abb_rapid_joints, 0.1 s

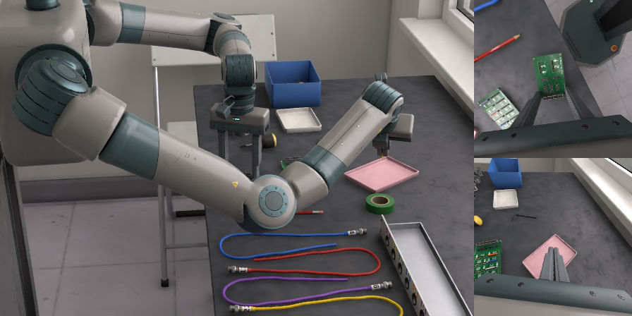R joints 56 10 -37 73 60 -78 151, 780 34 76, 27 62 -74, 92 -40 0, 1. L joints 72 28 -85 125 -105 97 -20, 451 79 19, 0 1 -100, -90 43 0, 64. Torso joints 616. Camera 219 -1539 902, 12 88 -46, 99 -14 -1
T_ROB_R: MoveAbsJ [56.0,9.6,-37.5,73.3,60.4,-77.5,151.1], vmax, fine, tool0;
T_ROB_R: g_MoveTo 1.1;
T_ROB_L: MoveAbsJ [71.9,28.2,-84.6,124.9,-105.4,96.9,-20.3], vmax, fine, tool0;
T_ROB_L: g_MoveTo 63.5;
Set_torso [615.5];

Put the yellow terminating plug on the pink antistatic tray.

T_ROB_R: g_MoveTo 0.0;
T_ROB_L: MoveAbsJ [72.2,28.2,-84.4,125.0,-104.9,97.1,-20.1], vmax, fine, tool0;
